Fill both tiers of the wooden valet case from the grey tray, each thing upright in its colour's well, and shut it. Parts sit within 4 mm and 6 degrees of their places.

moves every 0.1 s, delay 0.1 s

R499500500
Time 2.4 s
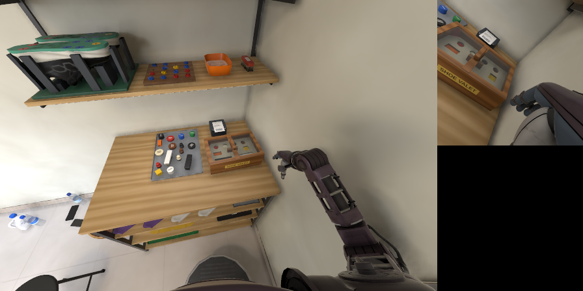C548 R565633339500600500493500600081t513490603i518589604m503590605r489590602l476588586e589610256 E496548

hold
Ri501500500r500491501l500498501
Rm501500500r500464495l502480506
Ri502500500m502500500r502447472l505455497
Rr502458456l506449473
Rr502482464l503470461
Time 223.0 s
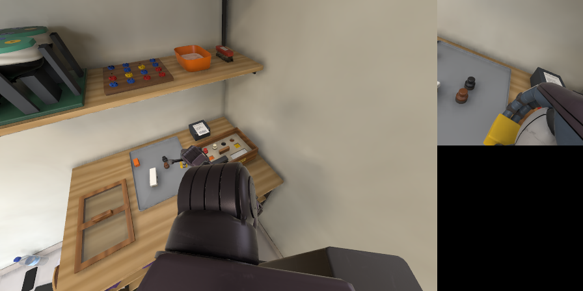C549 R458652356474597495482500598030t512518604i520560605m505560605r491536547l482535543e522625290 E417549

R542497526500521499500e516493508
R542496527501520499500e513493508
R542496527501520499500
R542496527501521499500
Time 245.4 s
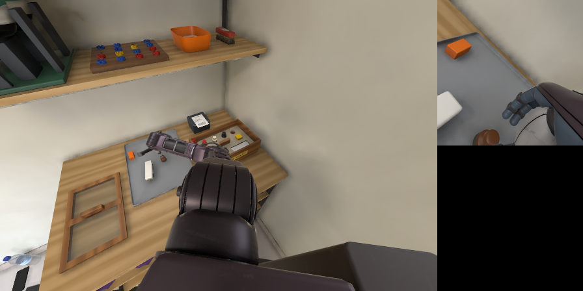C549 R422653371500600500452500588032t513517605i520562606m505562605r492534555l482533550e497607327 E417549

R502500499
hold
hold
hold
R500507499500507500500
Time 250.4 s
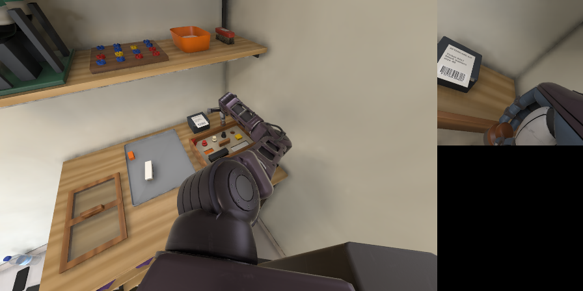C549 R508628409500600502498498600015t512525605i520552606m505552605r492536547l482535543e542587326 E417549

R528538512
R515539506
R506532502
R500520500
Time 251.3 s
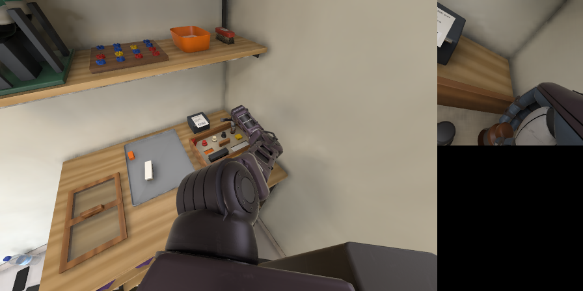C549 R521646415501600503503497600015t512525605i520552606m505552605r492536547l482535543e537593326 E417549

R497499498
hold
hold
Ri498490497m500496499
hold
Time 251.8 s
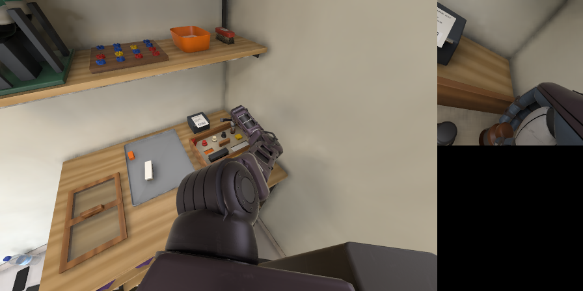C549 R521646415501600503504497600015t512525605i520552606m505552605r492536547l482535543e537593326 E417549

hold
R498503499501500501500
R498507499501500502500
R499509498
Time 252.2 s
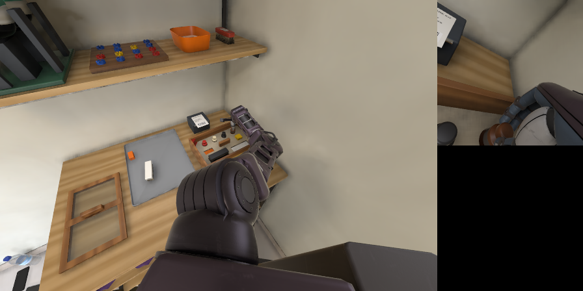C549 R521647415500600503503497600015t512525605i520552606m505553605r492536547l482535543e537593326 E417549

R499508498t502511497i499492497m500497499
Rt501504499i500497499m500499499
R499502499t500499500i500501500m500501500
R499500499t500497500i499503500m500503500
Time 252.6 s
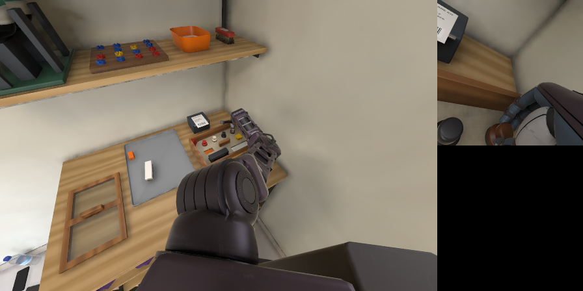C549 R521650415499600504504496600015t512525605i520552606m505553605r492536547l482535543e536594325 E417549

Rt500495500i499505500m500505500
Rt500492500i500511500m500509500r500499504l500500502
Rt500495500i500508500m500506500r500499503l500499502
Ri501504499r500498505l500498505
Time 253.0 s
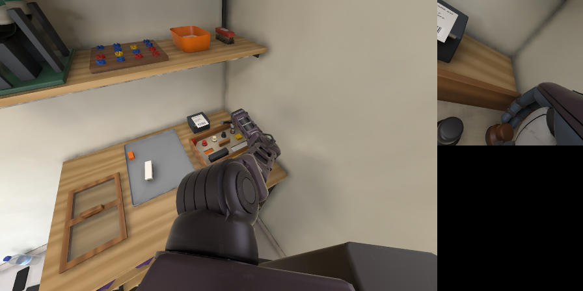C549 R521650415499600504504496600027t512519605i519558606m505559605r492536548l482535543e536594325 E417549

Rm501500500r500500503l500499503
Ri500499500r499501503
Rr500500502l501500501
hold
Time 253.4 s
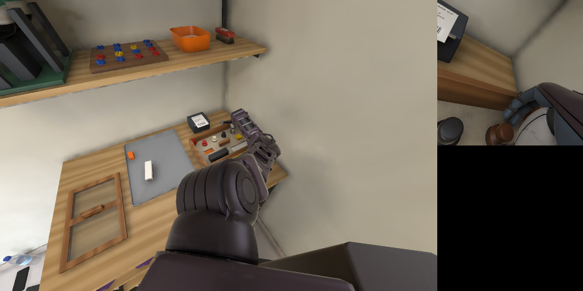C549 R521650415499600504504496600033t512516605i520562605m506562605r492535553l482533547e536594325 E417549

Rl500500501
Rr500500501l500500502
hold
Rr500499501
R498492498
R496479497
R490469493500499500500t501494500i500507500m500507500
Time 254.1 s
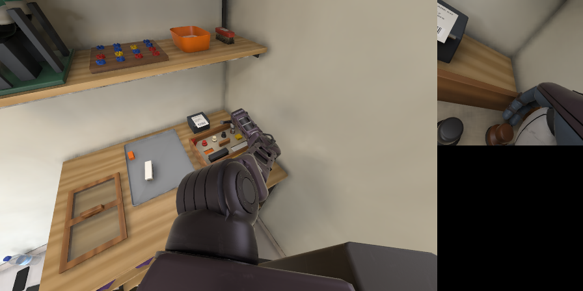C549 R521650415499600504504496600033t512516605i520561606m506562605r492534555l482533550e536594325 E417549

R480466488500497500500
R474472484500492500500
R471480483500486500500
R471489483500482499500t500499500
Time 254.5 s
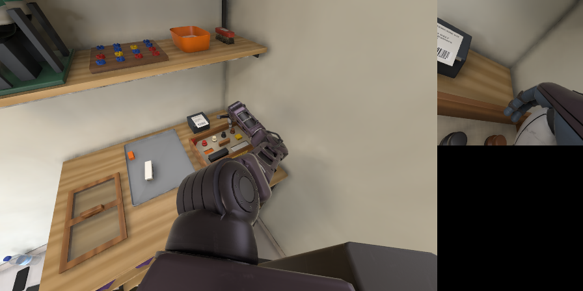C549 R515638412499600504499496600044t513511605i520568606m506568605r492534555l482533550e541592323 E417549

R468493482500480499500
R466496480499480500500
R462498478499480500500e502496501
R460500477500480500500
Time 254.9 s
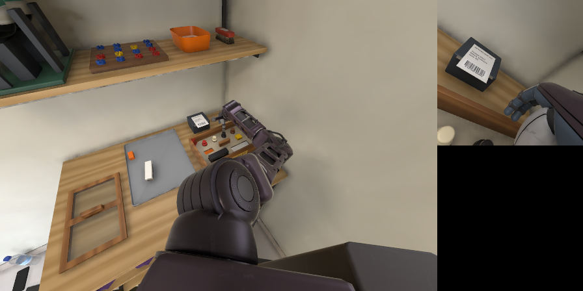C549 R503634405499600504474496596046t513510605i520568606m506568605r492534555l482533550e544591322 E417549

R459500477500480500500
R459501476499480500500
R459501476499480500500
R458501476500480500500
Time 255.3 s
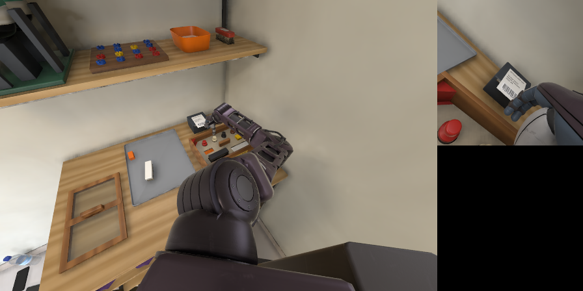C549 R488635396499600503449497586046t513510605i520568606m506568605r492534555l482533550e543590323 E417549

R459501476500480500500
R458500476500479500500
R459500476499480500500
R458501476499480500500
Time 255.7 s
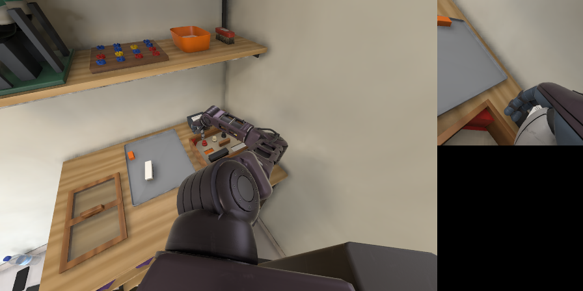C549 R472635387498600503428497569046t513510605i520568606m506568605r492534555l482533550e540590326 E417549

R460501476499480499500
R459501476500480500500
R459500476500480500500e479491517
R459500476500480500500
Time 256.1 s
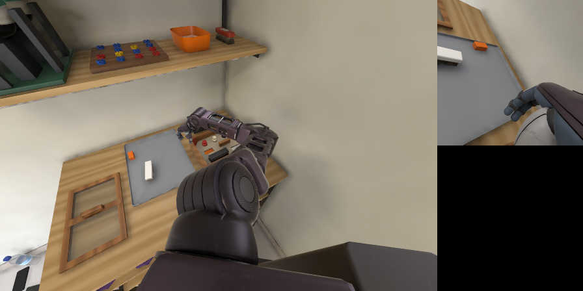C549 R456636378499600502412498547046t513510605i520568606m506568605r492534555l482533550e534588331 E417549

R459500476499480500500
R459501476499480500500
R459501476500480500500
R460501477500480500500
